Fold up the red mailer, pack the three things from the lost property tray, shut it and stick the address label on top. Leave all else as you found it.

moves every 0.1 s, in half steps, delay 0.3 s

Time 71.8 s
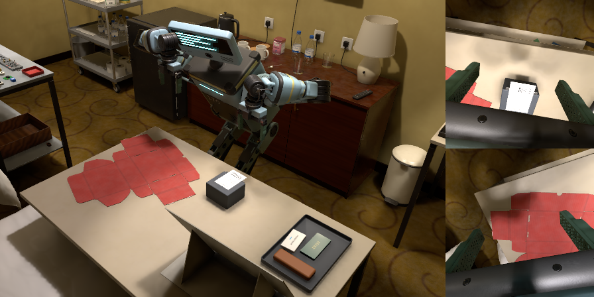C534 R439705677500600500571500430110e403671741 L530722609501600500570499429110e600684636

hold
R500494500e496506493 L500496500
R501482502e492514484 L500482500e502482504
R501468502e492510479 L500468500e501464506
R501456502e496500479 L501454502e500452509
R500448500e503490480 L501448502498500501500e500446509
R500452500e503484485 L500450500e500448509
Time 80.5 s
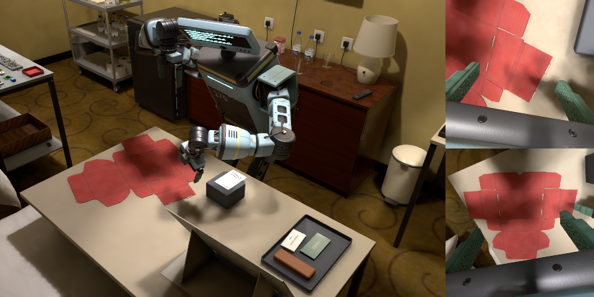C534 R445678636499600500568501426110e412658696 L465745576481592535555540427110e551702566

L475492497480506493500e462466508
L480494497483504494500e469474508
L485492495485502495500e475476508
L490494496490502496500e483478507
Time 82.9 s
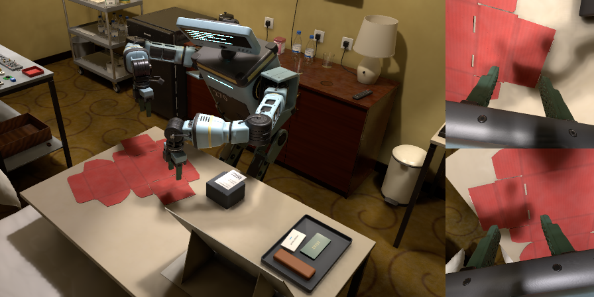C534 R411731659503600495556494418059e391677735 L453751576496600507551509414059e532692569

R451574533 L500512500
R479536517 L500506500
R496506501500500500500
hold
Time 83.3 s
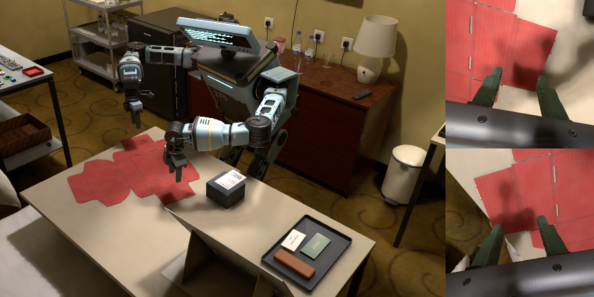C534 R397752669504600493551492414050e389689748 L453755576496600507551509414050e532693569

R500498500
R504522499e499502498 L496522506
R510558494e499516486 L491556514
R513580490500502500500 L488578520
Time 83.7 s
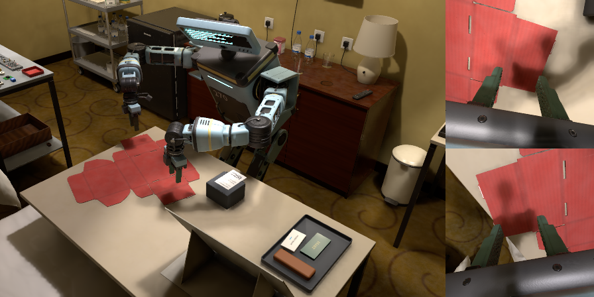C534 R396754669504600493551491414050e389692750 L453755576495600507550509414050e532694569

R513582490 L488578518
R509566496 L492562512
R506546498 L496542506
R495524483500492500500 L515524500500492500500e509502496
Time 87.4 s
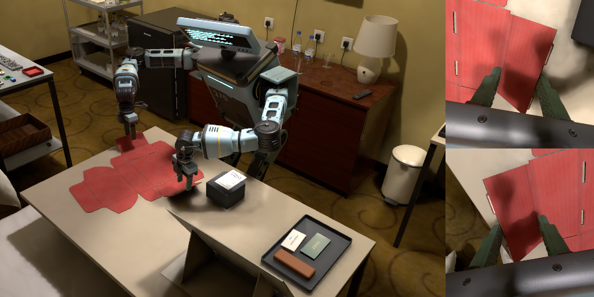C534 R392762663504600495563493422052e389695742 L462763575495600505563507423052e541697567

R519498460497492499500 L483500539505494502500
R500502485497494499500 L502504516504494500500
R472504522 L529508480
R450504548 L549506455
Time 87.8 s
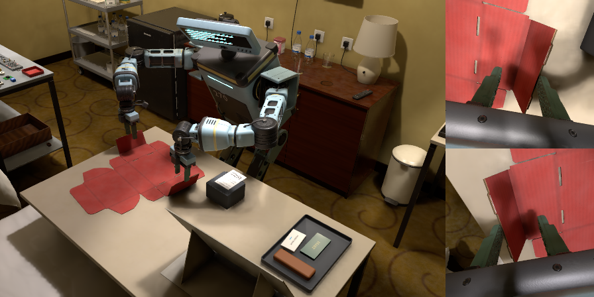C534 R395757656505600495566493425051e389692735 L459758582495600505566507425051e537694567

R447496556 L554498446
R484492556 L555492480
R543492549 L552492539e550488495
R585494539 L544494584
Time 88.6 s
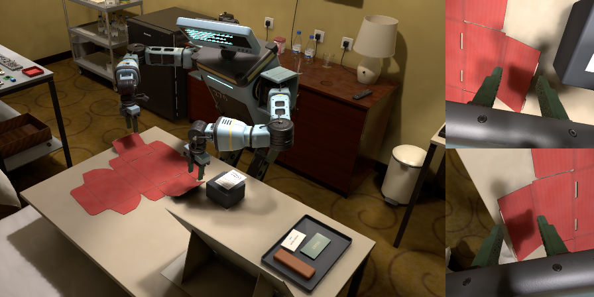C534 R396756669505600493568491427050e389692749 L474756585494600506568509427050e553694565

R536506499 L501504536
hold
hold
R500504500 L500506500
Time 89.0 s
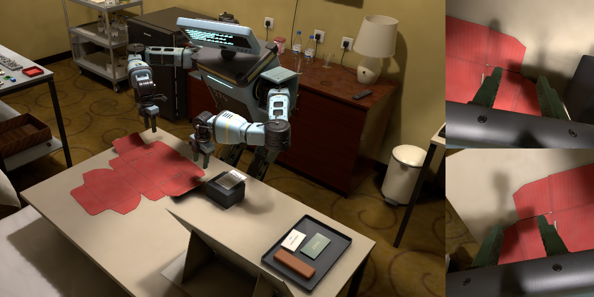C534 R416757671506600494568492427050e389692747 L478758605494600506568509427050e549695565

R502534499 L496534501
R503564497 L493564503500502500500e486526503
R502574495 L491574504e484530504
R502568495500502500500 L493566503e484528504
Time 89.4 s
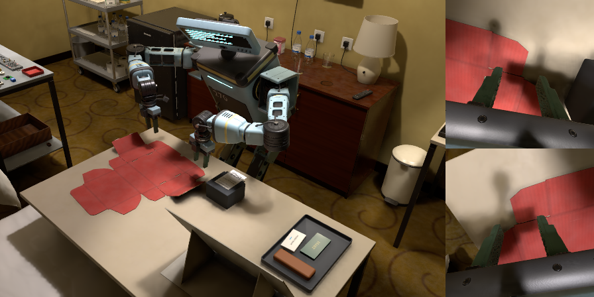C534 R417758671506600494568491427050e389692746 L478758605494600507568509427050e549695565

R503550497 L494548502
R505532496 L495532504
R512514487 L488514513
R520510479 L480512521500500500500
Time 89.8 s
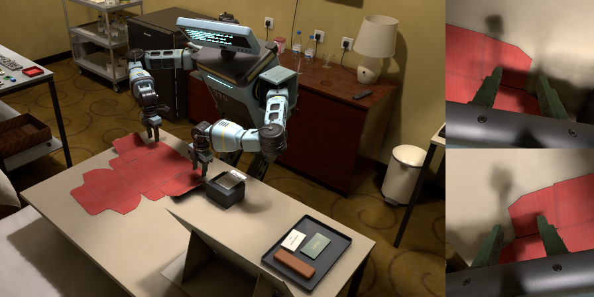C534 R418772670506600494567491427050e389699744 L476772606494600507568509427050e546701566

R522506478 L481508523
R514500486 L487502516
R508486493 L491488510
R508468493e499482503 L491470510
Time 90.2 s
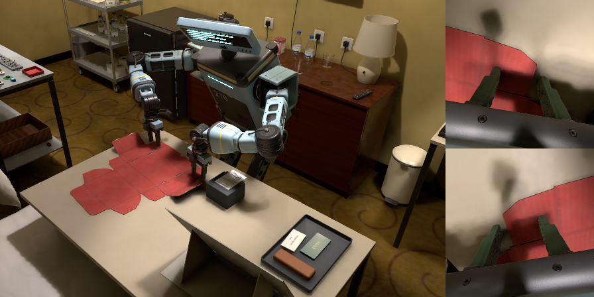C534 R419775669505600495567493426053e389701740 L475775607496600505568506427052e542703567

R515448483e499470492 L484448519
R520444479 L481442523
R504468499491498495507 L500470504507502508507
R481504523487500490500 L520506479513502510500
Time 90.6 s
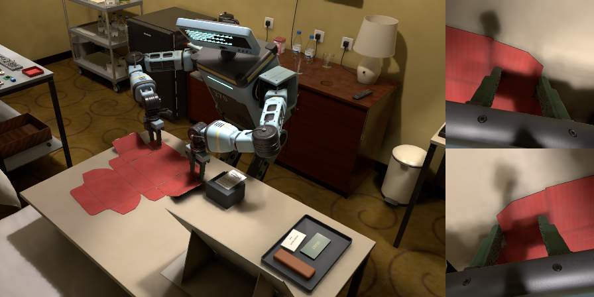C534 R421772667505600495567493426052e389700739 L473773609496600505568506427052e540702567

R476538527489500489500 L525538475513500510500
R489554511493500492500 L511552489508500510500
R506538493493500494500 L493536505507500506500
R515506483493500494500 L484506515507500506500e492502501
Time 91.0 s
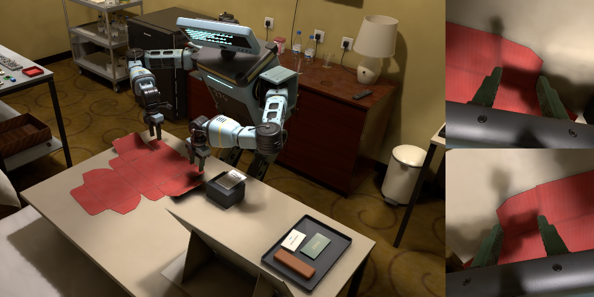C534 R420766668508599491567488427050e389697743 L474767608492599509567512427050e545700566

R518476480 L482478520
R519460482497500499500e498482484 L484462519
R526454473e498478473 L475454529
R533460465499500498492e498480458 L467458537503500501492
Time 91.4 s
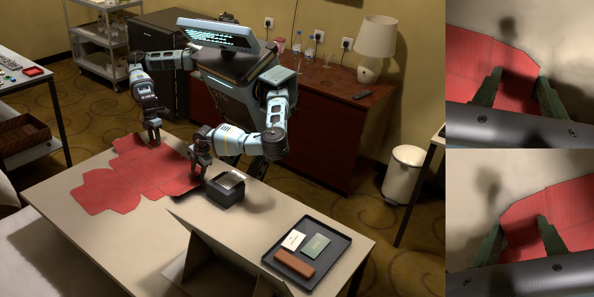C534 R421773668514598486566480428050e390702746 L473773609487598515566520428050e548704566

R536470460499500498500 L464470540
R538480459497500499494 L462480541501500502489
R541496456497500497500 L459494544503500503500
R541510456493500494495 L459510544507500506495
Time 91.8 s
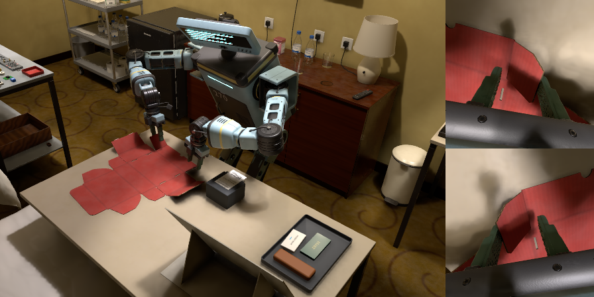C534 R425764663514598485566480428046e389697741 L469765614486598515566520428051e542700567

R538528459489500489500 L462528541511500511500
R531540464484500487500 L467540535515500516500e492534507
R523546476486500486500 L475546525514500514500
R514536486489500489500 L484536515511500511500
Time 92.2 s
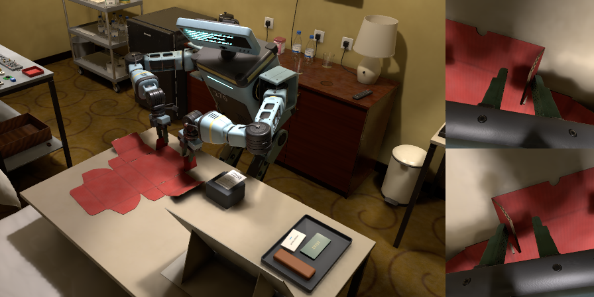C534 R433763654516597483566477428035e390698730 L461763623485597517566523428035e532701569

R506486493497500499500 L496486506503500503500
R497432503505500507500e496452491 L503432497493500494500
R484410519511500511500 L517412483487500488500
R466416533516500513500 L531416464485500484503
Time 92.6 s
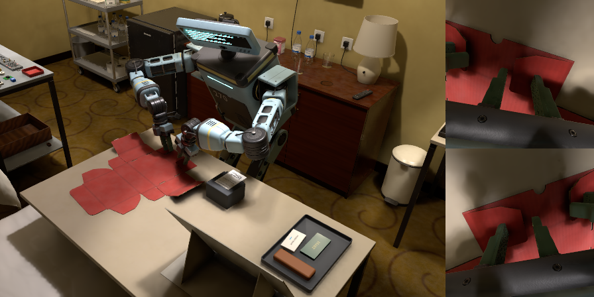C534 R439771648524593474563464431036e391706729 L455771629476593526563536431036e531709571

R444434531519500514500 L528434441485500484500
R426454519517500515506 L513456424486500486503e515454494
R412478496513500510500 L489478412489500489500
R407496477507500506507 L467494407493500492504
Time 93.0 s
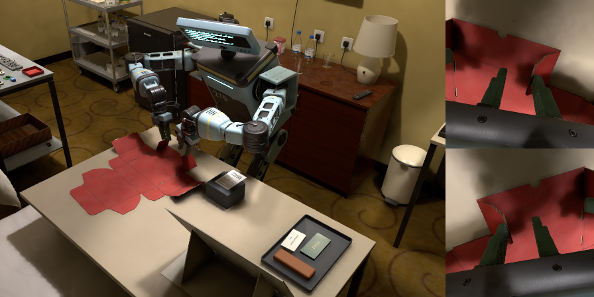C534 R435755651517597481565474429035e390695730 L459755625483597519565526429038e531698569

R405504467506500504500 L457504409495500493500
R406504464506500504503 L456504410494500496504
R406504464504500505500e505496470 L457504409495500498500
R409506465504500505500 L457508409495500498500
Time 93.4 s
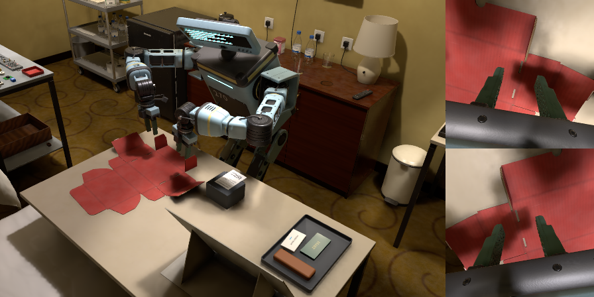C534 R417749651510599489567485427045e390690730 L457750607490599511567515427045e532692569

R412514462 L455516415e460502514
R413528459501500504500 L450526419497500499500e456506520
R415536459 L448534419
R424534459 L453534426
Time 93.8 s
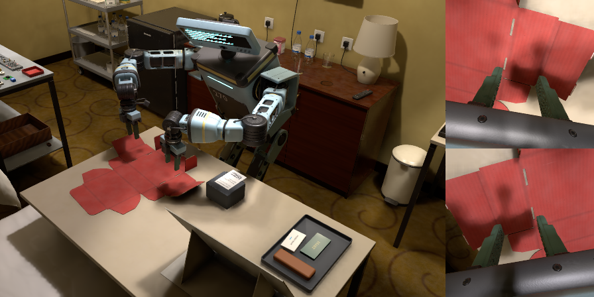C534 R397750644507599493567490427048e391690724 L448751587493599508567510427049e527693571

R454526475 L471524455
L490508485
R499500498
hold
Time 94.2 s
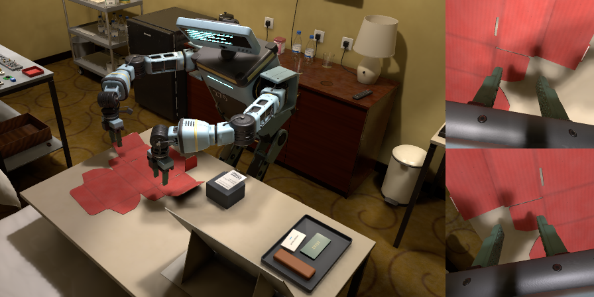C534 R379757635506600494567491427048e394694712 L437757570495600507567509427049e517696576

hold
L497502499
hold
R497518499 L498518501
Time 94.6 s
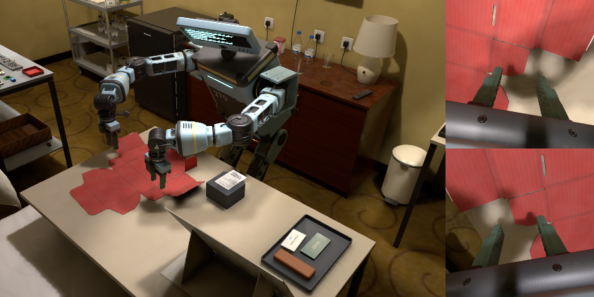C534 R377758634506600494567492427048e395695710 L436758569494600507567509427049e515697577

R496550495 L496550500
R495572493 L493572499
R495572493 L491572499
R497556497 L494556500
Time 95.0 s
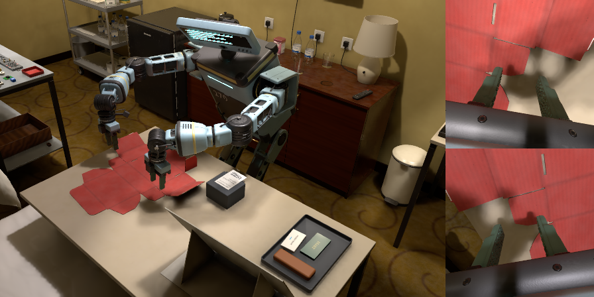C534 R377759633505600494567492427048e395696710 L436759568494600506567509427049e515698577

R501540497 L495540504e490514508
R507522491 L491522510
R516510481 L483512517
R521508477499500498500 L479510523
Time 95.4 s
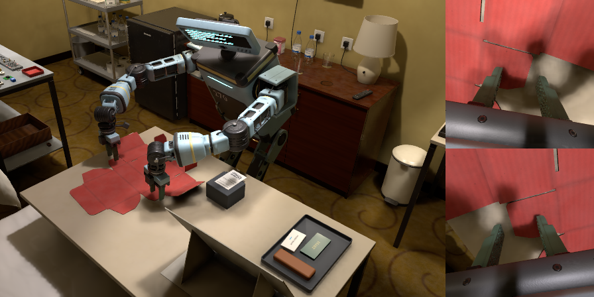C534 R376773632506600494568492427048e397703707 L434774568494600507567509427049e512705579

R517504483 L482506520
R509492490 L488496513
R506476493 L491480510
R512456487 L487458516
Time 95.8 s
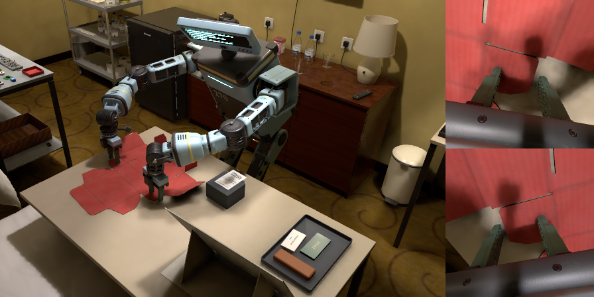C534 R378775630504600495567493426050e399704704 L433775570495600505568507427052e509705581

R522442478 L482442524
R514454488496500495500 L490454517504500505500
R492486512490498491500 L510486492510500509500
R476526527489500489500 L524524473513500510500
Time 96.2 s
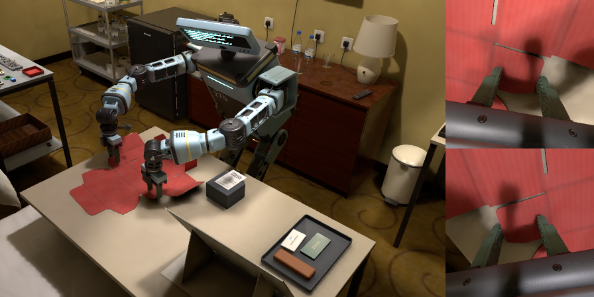C534 R378771629505600495567493426051e398702704 L431771571495600505568507427052e509704581

R481550518490500491500 L517550478510500509500
R498548501493500492500 L502548499507500508500e506524498
R511522489493500494500 L489522511507500506500
R517488483494500496500 L483488517504500505500
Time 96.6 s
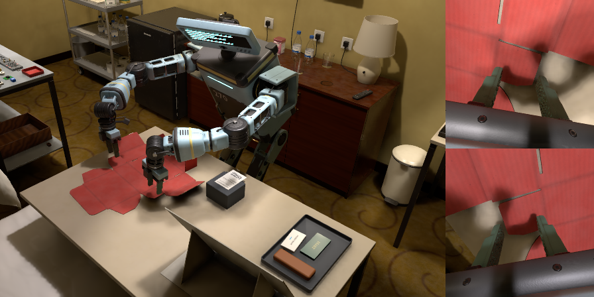C534 R377767631509599490567487427048e396701708 L433767570491599510567514427049e513703578

R519468482 L485468521503500503500
R523456476 L480456525
R532456466 L470456533
R536466460499500498495 L462466541503500501494
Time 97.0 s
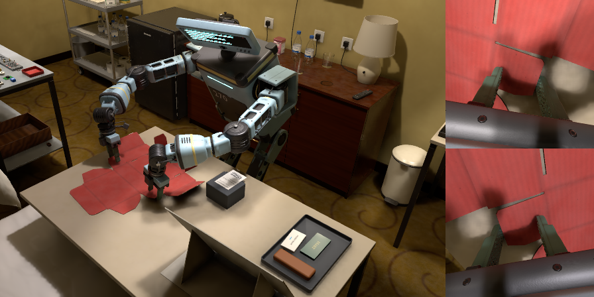C534 R379772629514598485566480428050e397705709 L431773571487598515566520428051e514706579

R536474460e513480469 L462474541500500500500
R539488458497500497493 L461488543501500502493
R541502456494500496500 L459502544504500505500
R541520458493500492494 L461520543509500507495
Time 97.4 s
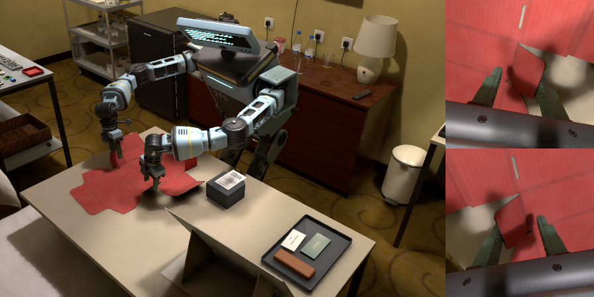C534 R384763624514598485566480428047e398701705 L426764577486598515566521428047e510702580

R536536460487500488500 L462534541513500512500
R527544470484500487500 L471544531514500514500e494530511
R518546480487500488500 L481546518513500512500
R511524489493500492500 L491512510
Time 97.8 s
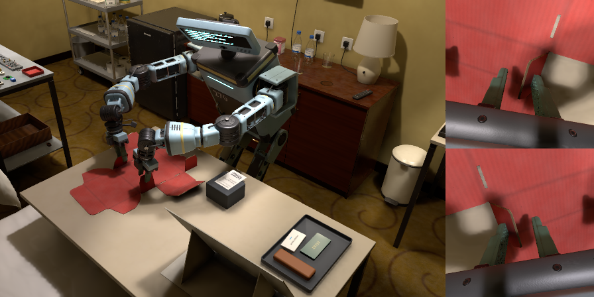C534 R392764615517597482565475429035e401701699 L418764586483597518566525429035e504704586

R505486496499500498500 L498454501497500499500
R502462499503500503500 L511416489490500491500
R497448503504500505500 L528406472483500485500
R494452507505500507500 L548426470481500486500
